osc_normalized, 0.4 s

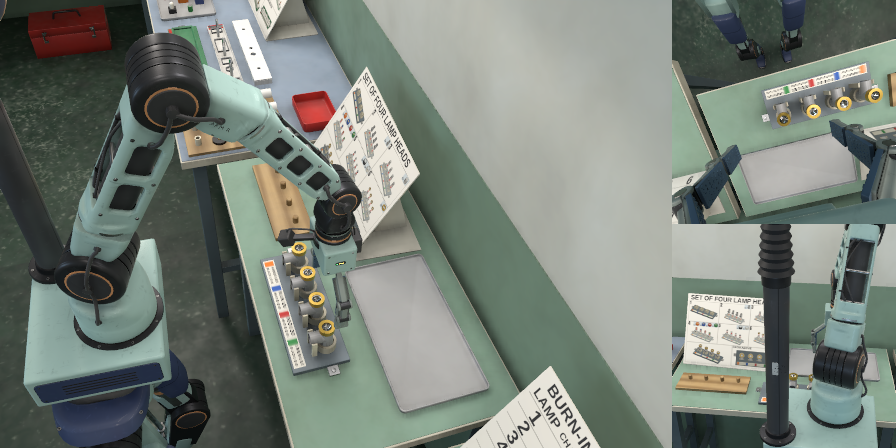R 410 8 194, -1 1 -100, -5 100 1, 138. Base. Camera 203 -697 1182, 20 65 -73, 97 -25 4

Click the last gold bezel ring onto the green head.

done
